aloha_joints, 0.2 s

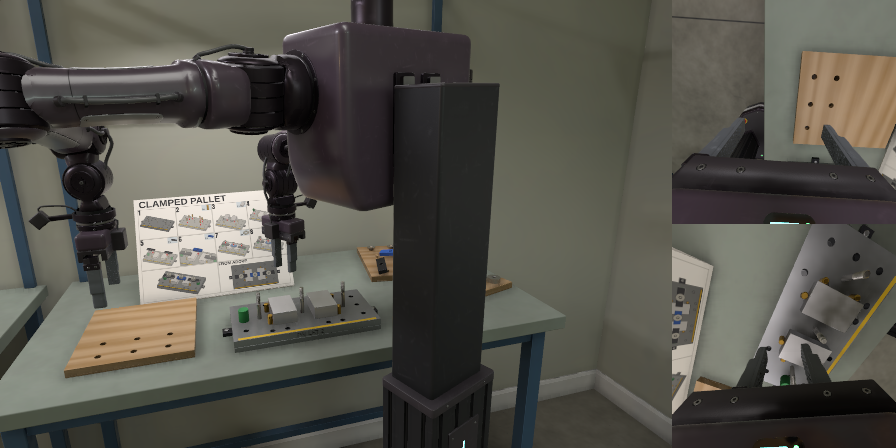R joints 89 10 -112 103 -68 -6 84, 367 9 136, 0 0 -100, -99 -14 0, 44. L joints 99 90 -111 117 -79 -6 3, 346 409 193, 0 0 -100, 91 -41 0, 102. Torso joints 888. Base. Camera -537 547 525, 76 -59 -27, -62 -79 -2
[1.719, 1.573, -1.934, 2.044, -1.380, -0.101, 0.045, 0.92, 1.555, 0.176, -1.954, 1.795, -1.194, -0.107, 1.465, 0.40, 0.888, 0.000, 0.000, 0.000]

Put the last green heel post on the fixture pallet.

[1.725, 1.578, -1.927, 2.047, -1.391, -0.097, 0.044, 0.92, 1.582, 0.346, -1.995, 1.902, -1.167, -0.128, 1.389, 0.40, 0.886, 0.000, 0.000, 0.000]
